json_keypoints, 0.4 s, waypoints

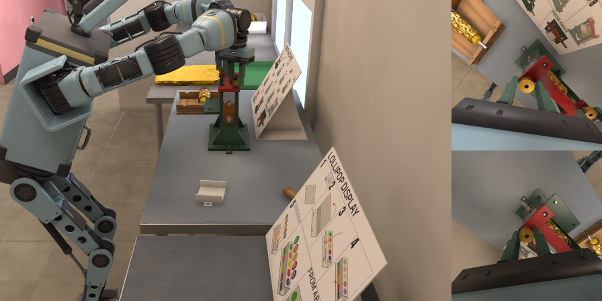R 604 -137 250, 0 0 -100, -74 67 0, 28. L 581 26 249, 1 0 -100, 39 -92 0, 37. Base. Camera 315 -1651 762, 15 88 -45, 99 -16 0
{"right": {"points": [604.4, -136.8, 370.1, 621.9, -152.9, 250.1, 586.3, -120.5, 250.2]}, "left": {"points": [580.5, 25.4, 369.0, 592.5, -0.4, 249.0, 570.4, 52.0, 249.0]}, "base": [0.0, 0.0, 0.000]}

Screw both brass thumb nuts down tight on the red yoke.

{"right": {"points": [605.2, -136.1, 369.0, 602.9, -155.0, 249.0, 607.3, -116.6, 249.1]}, "left": {"points": [580.8, 25.7, 369.0, 609.2, 20.2, 249.1, 553.7, 32.4, 248.9]}}
